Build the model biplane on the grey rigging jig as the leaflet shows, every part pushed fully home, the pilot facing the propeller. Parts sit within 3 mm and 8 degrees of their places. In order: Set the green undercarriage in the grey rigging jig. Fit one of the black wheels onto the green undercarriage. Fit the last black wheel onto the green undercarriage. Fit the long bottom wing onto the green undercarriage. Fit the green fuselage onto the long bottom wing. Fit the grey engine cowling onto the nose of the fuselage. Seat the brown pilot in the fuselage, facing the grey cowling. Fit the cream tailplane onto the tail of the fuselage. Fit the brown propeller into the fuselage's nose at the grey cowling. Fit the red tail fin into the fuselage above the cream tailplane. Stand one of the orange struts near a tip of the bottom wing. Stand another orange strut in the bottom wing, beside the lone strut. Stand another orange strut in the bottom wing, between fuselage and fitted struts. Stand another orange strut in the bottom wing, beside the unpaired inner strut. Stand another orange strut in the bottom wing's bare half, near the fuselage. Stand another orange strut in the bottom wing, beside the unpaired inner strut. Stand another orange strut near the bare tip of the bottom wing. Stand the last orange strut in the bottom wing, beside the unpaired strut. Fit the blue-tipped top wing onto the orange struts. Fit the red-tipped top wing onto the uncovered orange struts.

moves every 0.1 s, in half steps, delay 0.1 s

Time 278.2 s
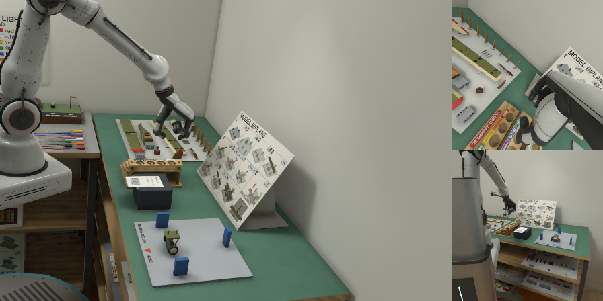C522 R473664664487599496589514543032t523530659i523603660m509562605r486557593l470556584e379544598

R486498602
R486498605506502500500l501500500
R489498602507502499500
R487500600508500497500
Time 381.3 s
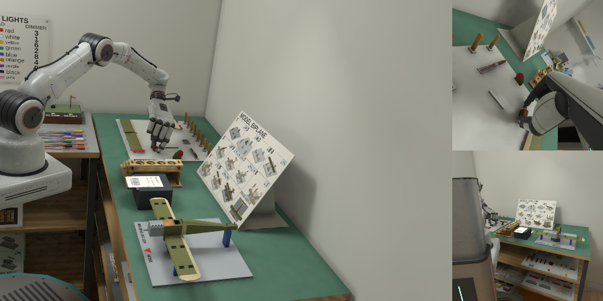C522 R457691701482596480554493416016t520540676i522591679m509563591r485560581l469558574e400590656

R501502501500492500500
Rt503507499
hold
hold
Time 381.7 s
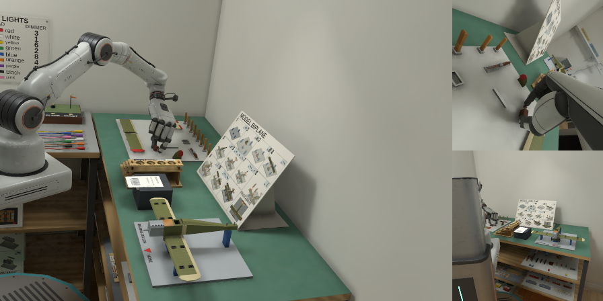C522 R458692702483596479558493419016t519540676i522592679m509563591r485560581l469558574e400590656

R500498497500500500500
hold
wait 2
Rt501504500i500495499
Rt500501500i500499500
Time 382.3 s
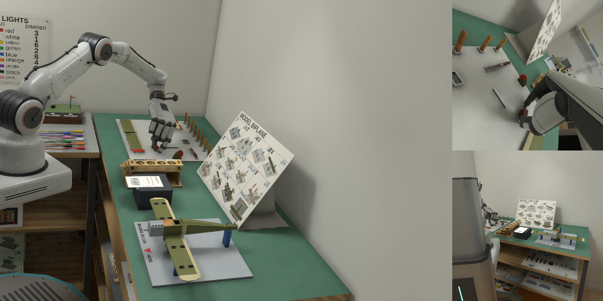C522 R458692702482596479558493419016t521540677i522592679m509563591r485560581l469558574e400589656

Rt500499500i500501500
Rt500498500i500501500
Rt500497500i500502500
Rt500496500i500502500
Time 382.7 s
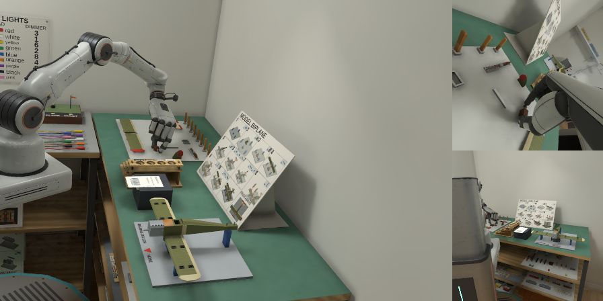C522 R458691702482596479558493419018t520539677i522594679m509563591r485560581l469558574e400589656

Rt501492500i500507499m500500503r500499503l500499502
Rt501492500i500505499m500499507r500498506l501497504
Rt502493500m500500506r500499505l500499503
Rt502495500m499500508l501500502
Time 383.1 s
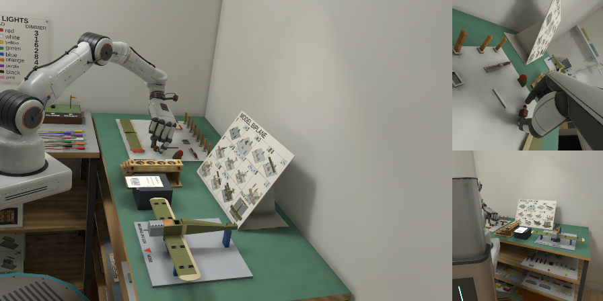C522 R458691702482596479558493419027t520533676i522600678m509562597r486558586l469556577e400589656

Ri500499500m499500503r500500503l501500502
Rm500500503l501500502
Rm500500503r500500503l500500502
Rt501498501r500500503l500500502
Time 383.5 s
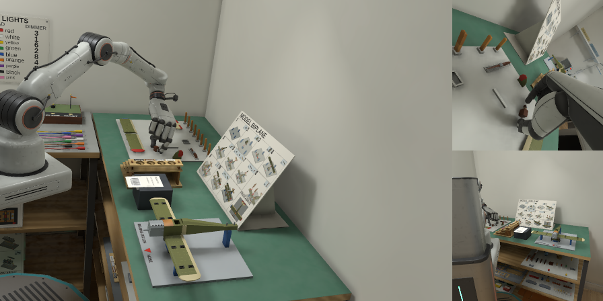C522 R458691702482596479558493419029t521531676i522600678m509562602r486558589l469556580e400589656

Rm500500503r500500503l500500502
R499494499t501499501r500500503l501500502
R499480499r500499502l501500502
R500456497t500502500
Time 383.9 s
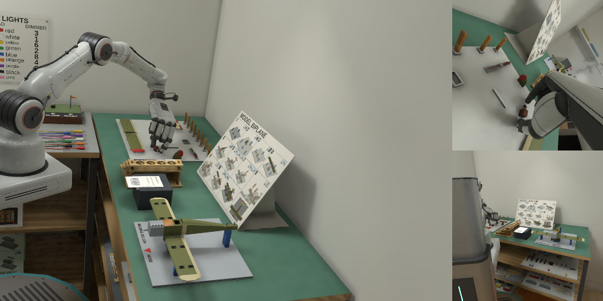C522 R458691702482596479558493419030t522530677i522600678m509562605r486558593l469556583e400589656

R500428497t500504500l501499501
R501420496503496503500t500506500i500496500
R503438497507492516500t500510500i500490500l500499501
R506464494510488527500t500502500i500499500
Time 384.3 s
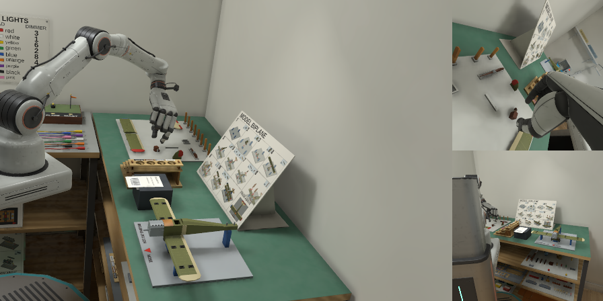C522 R458676702481596481560496420024t522535677i522597678m509562605r486557594l470555584e399582651

R508484494513486533500t500506499i500495499m500500498r500501498l500500499
R507496496514486531500i500496500m500500501r500501500l501500500
R506502494514484531500m500500501r500500501
R504502496514484531500t499503500i499497500
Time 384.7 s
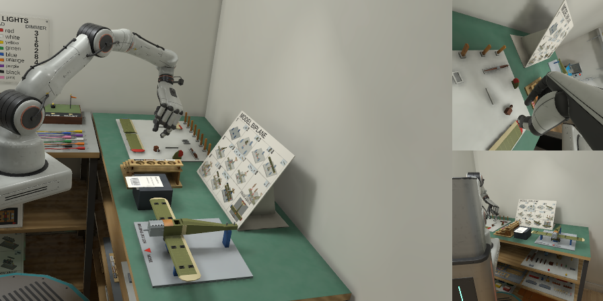C522 R458674702460591486567518428013t522542676i522591678m509562605r486558593l470555584e403581648

R504500496516486530500
R507500496516486530500t499500500i500497499r500500499
R507502496516486530500i500499500r500500499
R504502499516486530500t501500500i500499500
